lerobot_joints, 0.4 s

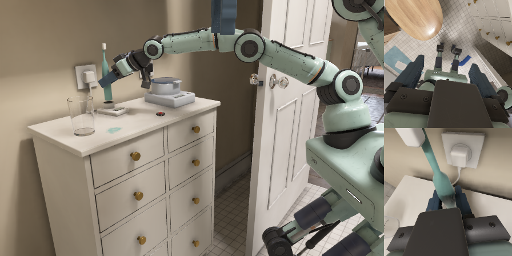R joints -8 49 -35 39 0 24 11, 686 -354 931, 80 -28 -53, -33 -95 0, 30. L joints -40 30 -4 36 -23 115 25, 360 53 1116, 0 0 -100, 0 -100 0, 94. Torso joints 209. Camera 495 705 1128, -10 -94 -34, -99 11 0
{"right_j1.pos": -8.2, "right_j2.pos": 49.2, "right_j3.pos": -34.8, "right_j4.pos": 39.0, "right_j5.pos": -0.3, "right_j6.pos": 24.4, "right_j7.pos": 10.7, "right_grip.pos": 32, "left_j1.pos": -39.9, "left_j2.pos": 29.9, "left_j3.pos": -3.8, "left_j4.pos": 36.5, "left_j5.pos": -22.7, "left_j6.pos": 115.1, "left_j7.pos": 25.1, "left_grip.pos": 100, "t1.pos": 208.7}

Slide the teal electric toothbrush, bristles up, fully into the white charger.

{"right_j1.pos": -7.1, "right_j2.pos": 49.9, "right_j3.pos": -34.1, "right_j4.pos": 37.9, "right_j5.pos": 0.0, "right_j6.pos": 24.1, "right_j7.pos": 10.2, "right_grip.pos": 21, "left_j1.pos": -39.9, "left_j2.pos": 29.9, "left_j3.pos": -3.8, "left_j4.pos": 36.5, "left_j5.pos": -22.7, "left_j6.pos": 115.1, "left_j7.pos": 25.1, "left_grip.pos": 100, "t1.pos": 208.7}
